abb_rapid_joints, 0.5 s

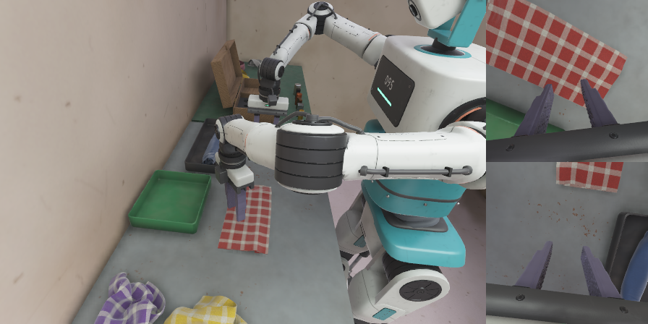R joints 112 47 -125 115 96 -67 -27, 407 -219 113, 0 0 -100, 100 -1 0, 50. L joints 94 19 -114 86 -80 70 -82, 468 78 62, -7 0 -100, -57 82 4, 47. Torso joints 388. Base. Camera 409 623 624, 7 -81 -58, -99 -11 4
T_ROB_R: MoveAbsJ [111.9,46.9,-125.0,115.2,96.3,-67.2,-26.8], vmax, fine, tool0;
T_ROB_R: g_MoveTo 49.6;
T_ROB_L: MoveAbsJ [94.5,18.7,-113.5,85.7,-79.8,70.1,-81.8], vmax, fine, tool0;
T_ROB_L: g_MoveTo 47.2;
Set_torso [388.4];
Set_base [0.0,0.0,0.0];

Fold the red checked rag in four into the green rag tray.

T_ROB_L: MoveAbsJ [94.4,16.2,-112.7,89.0,-83.3,69.4,-93.7], vmax, fine, tool0;
T_ROB_L: g_MoveTo 52.2;
